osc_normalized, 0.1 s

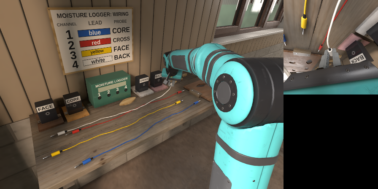R 811 -171 89, 43 -26 -87, 51 86 0, 12. Camera -3 241 540, 83 -23 -51, -25 -97 2

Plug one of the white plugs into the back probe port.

[0.011, -0.005, -0.008, -0.012, -0.004, 0.093, 1.00]
